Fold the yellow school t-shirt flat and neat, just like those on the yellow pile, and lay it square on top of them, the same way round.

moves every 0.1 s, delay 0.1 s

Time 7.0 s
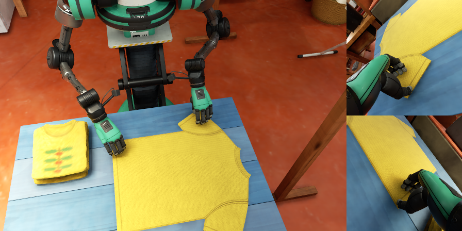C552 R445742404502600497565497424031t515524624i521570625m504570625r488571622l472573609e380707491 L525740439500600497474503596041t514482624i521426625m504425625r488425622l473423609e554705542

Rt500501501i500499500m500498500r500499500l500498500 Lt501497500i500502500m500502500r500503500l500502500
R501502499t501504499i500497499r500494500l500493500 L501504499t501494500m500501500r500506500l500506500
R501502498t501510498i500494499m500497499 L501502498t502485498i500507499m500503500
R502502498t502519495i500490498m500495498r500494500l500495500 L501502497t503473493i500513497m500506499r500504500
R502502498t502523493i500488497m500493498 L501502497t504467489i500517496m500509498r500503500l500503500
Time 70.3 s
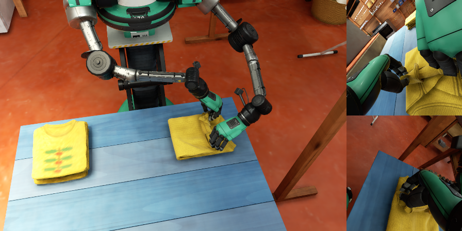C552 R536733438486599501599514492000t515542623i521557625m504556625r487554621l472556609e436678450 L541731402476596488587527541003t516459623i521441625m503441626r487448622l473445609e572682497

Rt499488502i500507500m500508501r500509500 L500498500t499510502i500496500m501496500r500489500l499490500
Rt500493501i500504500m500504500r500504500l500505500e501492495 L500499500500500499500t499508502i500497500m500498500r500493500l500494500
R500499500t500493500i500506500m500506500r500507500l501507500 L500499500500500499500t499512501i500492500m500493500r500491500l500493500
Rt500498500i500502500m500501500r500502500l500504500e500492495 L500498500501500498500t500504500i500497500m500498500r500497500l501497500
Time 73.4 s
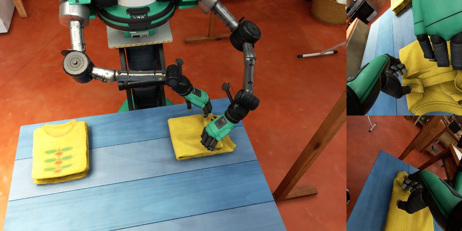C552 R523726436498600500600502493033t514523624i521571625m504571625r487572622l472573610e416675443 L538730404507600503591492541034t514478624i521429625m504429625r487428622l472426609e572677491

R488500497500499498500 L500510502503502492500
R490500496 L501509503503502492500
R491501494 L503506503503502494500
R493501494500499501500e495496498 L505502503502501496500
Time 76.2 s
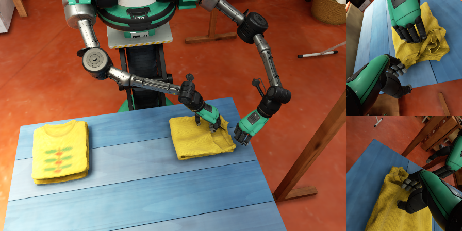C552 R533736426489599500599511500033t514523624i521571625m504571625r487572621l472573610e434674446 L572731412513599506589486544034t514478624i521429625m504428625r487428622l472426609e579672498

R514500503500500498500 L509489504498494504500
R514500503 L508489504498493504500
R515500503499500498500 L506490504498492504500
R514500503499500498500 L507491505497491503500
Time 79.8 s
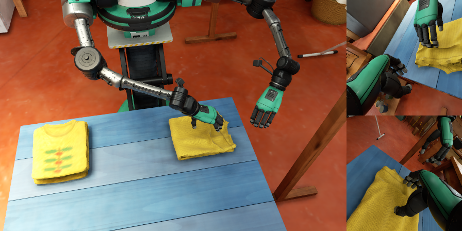C552 R531728418503600500599497513070t515504624i521590625m504590626r487590622l473591609e429670443 L580716419494599491557511582034t514478624i521429625m504428625r487428622l472426609e589661523

R491504496500499499500t500498500i500502500m500502500r500502500l500503499
R491505497500499500500t500493500i500507500m500507500r500507500l500507497
R492506498500498500500t500497500i500503500m500503500r500503500l500504498
R493506498t500493500i500508500m500508500r501508500l499507497
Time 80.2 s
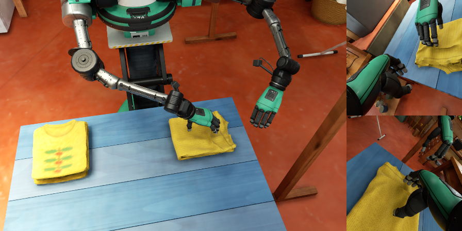C552 R528730417504600500599496515082t515498625i521595625m504595626r487596622l473596607e426672443 L580716419494599491557511582034t514478624i521429625m504428625r487428622l472426609e589661523

R494507498500499499500t500497500i500503500m500503500r501503500l499503499
R495507498500499499500t501493499i500504500m500508500r500507500l499507497
R496507499t501494499i500505499m500507500r500506500l500506497
R498508500500499500500
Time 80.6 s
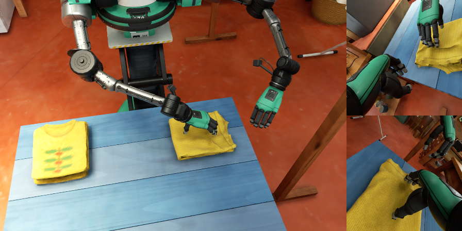C552 R525733416505600501598495517096t515490624i521603625m504604626r487604622l472602604e424674444 L580716419494599491557511582034t514478624i521429625m504428625r487428622l472426609e589661523

R499509500t500497499
R500510500
R499510500
R499512500
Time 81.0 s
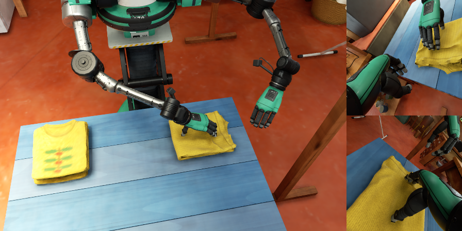C552 R525737416505600501598495518096t515487623i521606624m504606626r488607622l472604602e425675444 L580716419494599491557511582034t514478624i521429625m504428625r487428622l472426609e589660523

R499512500
R500508500
hold
hold
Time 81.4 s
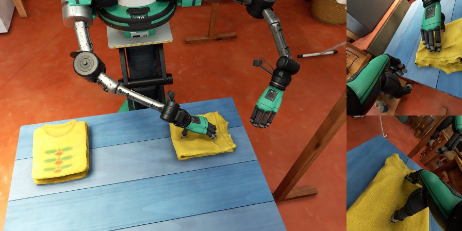C552 R525740416505600501598495518096t515487623i521606624m504606626r488607622l472604602e426677445 L580716419494599491557511582034t514478624i521429625m504428625r487428622l472426609e589660523

hold
Rt499501500m501500499
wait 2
R498502500500501500500
R495502500501502500500t500502500
R492502499501504500500
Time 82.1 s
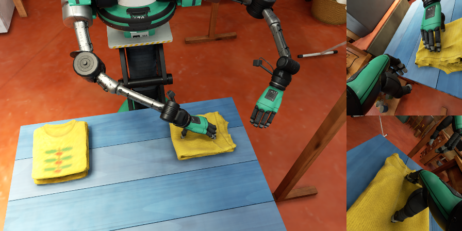C552 R524741416505600501599495516096t514488623i521606624m505607625r488607622l472604602e425677445 L580716419494599491557511582034t514478624i521429625m504428625r487428622l472426609e589661523

R489501498500505500500
R488501498500506500500t501500500e483498496
R487502499500506500500t501501500m499500500
R486501499500507500500
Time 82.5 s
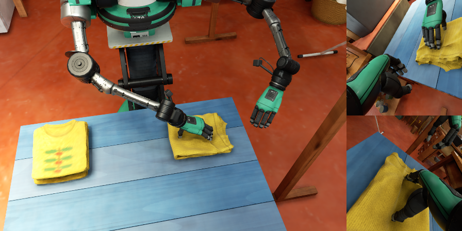C552 R520741415505600500599495509096t515490623i521606624m505607625r488607622l472604602e419676444 L580716419494599491557511582034t514478624i521429625m504428625r487428622l472426609e589660523

R485502499500507500500t501502500
R484501498500508500500m500499501
R483502499501508500500
R483501500501509500500
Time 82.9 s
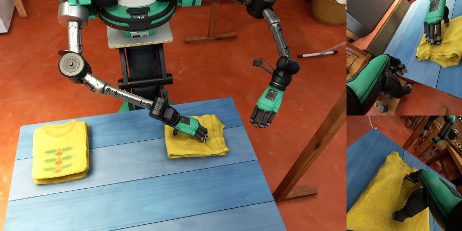C552 R514740415505600500600495498096t515493623i521606624m504607625r488607622l472604602e412676443 L580716419494599491557511582034t514478624i521429625m504428625r487428622l472426609e589661523

R482502500500509500500
R482502500500509500500
R482501500500510500500t501499500
R482501500501510500500
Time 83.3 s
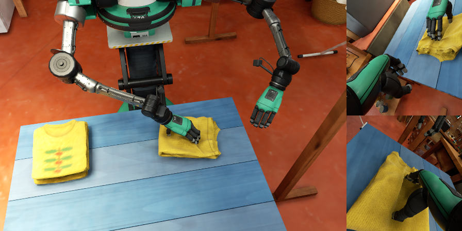C552 R508740414505600499599495486096t515493623i521606624m504607625r488607622l472604602e404676443 L580716419494599491557511582034t514478624i521429625m504428625r487428622l472426609e589661523

R481502500501510500500
R481502501500510500500
R482502502500510500500
R482502502500509500500e483499504
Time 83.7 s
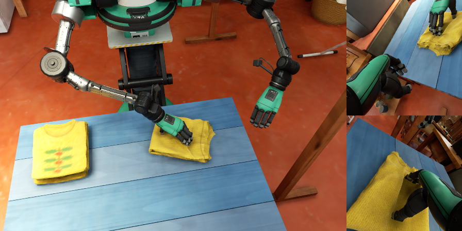C552 R501740415505600498596494472096t516493623i521606624m504607625r488607622l472604602e396677445 L580716419494599491557511582034t514478624i521429625m504428625r487428622l472426609e589661523

R483502502500509501500
R483502501500509501500
R484502502501509500500t500499500
R485502502501509500500m499499500
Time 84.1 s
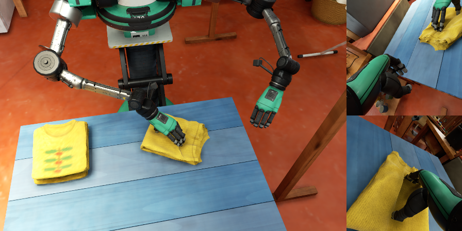C552 R495740415505600498592495461096t516493623i521606624m504607625r488607622l472604602e390677447 L580716419494599491557511582034t514478624i521429625m504428625r487428622l472426609e589660523

R486502503500508500500
R487502503500508500500
R487502503500508500500m500499500
R488501502500507500500
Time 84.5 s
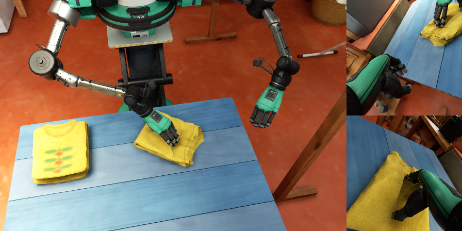C552 R490740416505600497588494452096t516493623i521606624m503606625r488607622l472604602e386678449 L580716419494599491557511582034t514478624i521429625m504428625r487428622l472426609e589660523

R489502502500506500500
R491502503500505500500
R492502503500505501500
R494502502500504501500
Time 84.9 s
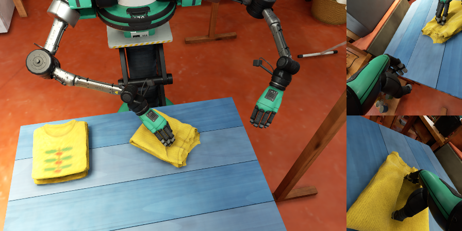C552 R486740417504600497583495445096t516493623i521606624m504606625r488607622l472604602e382679451 L580716419494599491557511582034t514478624i521429625m504428625r487428622l472426609e589660523

hold
hold
hold
Rt499499500
Rm501499500
hold
hold
hold
hold
hold
hold
Rm499500500
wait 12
Rm500499501
Rt500499500
hold
hold
hold
hold
R496502501500502500500 L497500501500499500500
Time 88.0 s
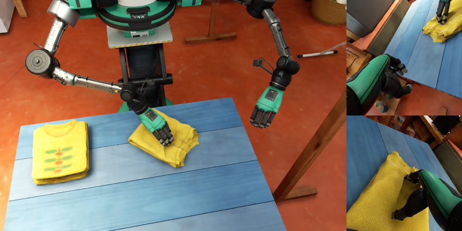C552 R486740417504600497582495443096t516494624i521606624m504606626r488607622l472604602e382680452 L580716419494599491557511582034t514478624i521429625m504428625r487428622l472426609e589660523

R493502502500504500500m500500499 L495499502500497500500i500499500m500499500l500499500
R491502503500506500500 L493499503499496501500
R490501504500506500500 L493499504499495501500t501501500r500499500
R490502504500507500500 L492499504499495501500
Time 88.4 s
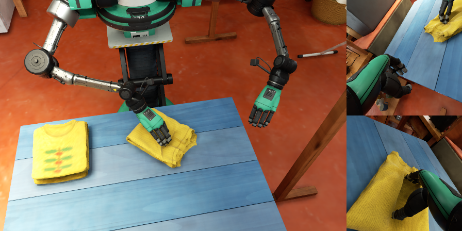C552 R484740418504600496579495439096t516494624i521606624m504607625r488607622l472604602e380680453 L578716420493599490553512584035t514478624i521428625m504428625r487428622l472425609e590659525

R489502504500507500500 L491499504499495501500t500502500i500499500m500499500r500499500l500499500
R489502505500508500500 L490499504499494501500r500499500
R488502506501508500500 L489499505499494501500i500499500m500499500r500499500l500498500
R489502506500509500500m500499501 L489499506498494502500t500501500i500499500m500499500l500499500
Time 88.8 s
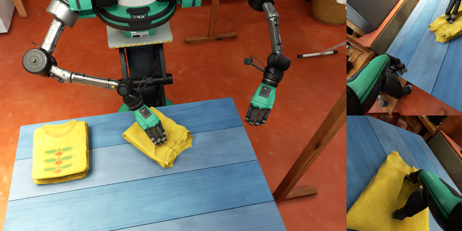C552 R480740419504600496572495431096t516494624i521606624m504607625r488607622l472604602e377681455 L574715421493599488546513588037t515479624i521427625m504427625r487426622l472425609e591655528

R488502506500510500500 L488499506498493502500t500501500i500499500m500499500r500499500l500499500
R488502507500510500500 L488499506499493502500i500499500m500499500r500499500
R489502508500510500500e494502505 L487498506499493502500t500502500i500498500m500499500r500498500l500498500
R489502508500510500500 L487498506498492501500m500499500
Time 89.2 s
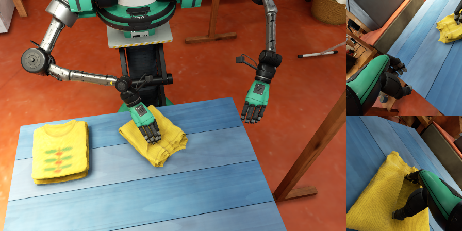C552 R475740422504600496563495423096t516494624i521606624m504606626r488607622l472604602e375683458 L569715423492599486537516591039t515480624i521426625m504426625r487425622l472423610e591650532

R489502507500511501500 L487499506498492501500t500502500m500498500r500498500
R490502508500511501500 L487499506498493502500
R491502509500510500500 L487498506498493502500t500502500i500499500l500499500
R491502509500510500500m500499500 L487498506499492502500m500499500
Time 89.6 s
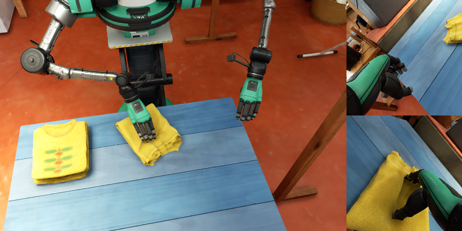C552 R472740424503600495551495414096t515494624i521606624m504606626r488607622l472604602e373684460 L564715426491598482527520594043t515482624i521424625m504424625r487423622l472422610e592644534

R492502509500510500500 L487499506499492502500i500498500m500499500r500499500l500498500
R493502509500510501500t501498500 L487500506499493502500i500499500
R494502509500510501500 L487499506498493502500t500501500i500499500m500499500r500498500
R495502509500510500500 L488498505498493502500i500499500
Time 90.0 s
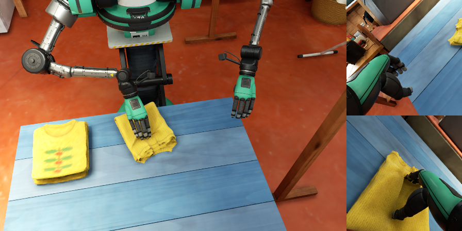C552 R468740428502600495538495408096t515493624i521606624m504606625r488607622l472604602e373687463 L558714428491597479515522596046t515483624i521423625m504423625r487422622l472420610e591640536

R495502509500509500500 L489498505499494501500t500502500m500499500l500499500
R496502509500508500500t501499499 L490499505499494501500i500499500
R497502508500508500500 L490499504499494501500i500499500m500499500r500499500
R497502507500507500500 L491499504499495501500
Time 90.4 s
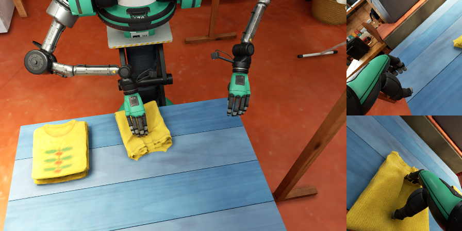C552 R467740431502600495528494404096t516494624i521606624m504606625r488607622l472604602e373689465 L555714430491597477507524597048t515485624i521422625m504422625r487421622l472419610e591639536

R498502507501507500500t501499500 L492499504499496501500i500499500m500499500l500499500
R498502507500506501500 L493499504499496501500
R499501506500505501500 L494499502499496501500
R499501504500503500500m500499500 L496500501
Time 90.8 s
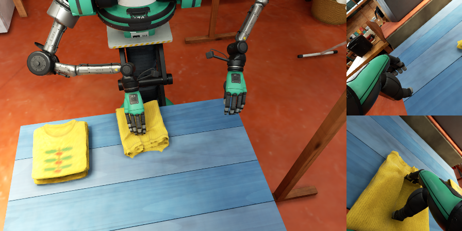C552 R466740433501600494520494402096t516494623i521606624m504606625r488607622l472604602e375691466 L551713431492596474501526597049t515485624i521421625m504421626r487421622l472418610e591639537

Rt501499500 L498500500
hold
R500502501
hold
Rr499500499
hold
Rm499499500
hold
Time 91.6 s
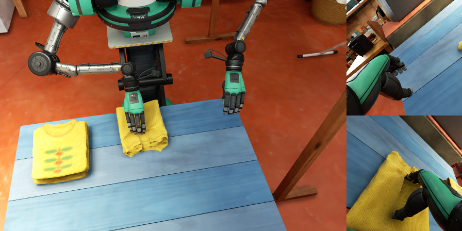C552 R466740433501600495518495402096t516494624i521606624m504606625r487607621l472604602e375692466 L551713431492596474500526597049t515485624i521421625m504421626r487421622l472418610e591640537

Rr500500501
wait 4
Rr501500500
hold
Rm500500501
Rt502498500
hold
Rm500499500
hold
hold
Rt501499499
hold
hold
